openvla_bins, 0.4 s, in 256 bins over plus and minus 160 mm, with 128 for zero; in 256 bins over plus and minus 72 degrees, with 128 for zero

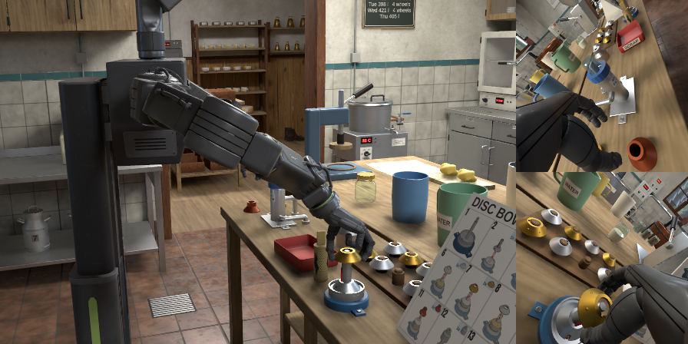R 188 175 1166, 2 97 23, 99 -4 10, 54, tips 12 6 105, 20 72 105, 5 73 106, -8 35 49, -18 35 45. L -22 11 1828, 2 97 23, -78 -12 61, 44, tips 13 -11 105, 20 -68 106, 5 -68 105, -9 -34 56, -18 -33 50. Base. Camera 546, -2 -97 -23

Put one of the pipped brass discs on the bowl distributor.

128 133 129 128 128 128 122 128 128 128 128 128 128 128 128 128 128 128 128 129 128 127 128 128 128 128 128 128 141 128 128 128 128 128 128 128 128 128 128 128 128 128 128 128 128 128 128
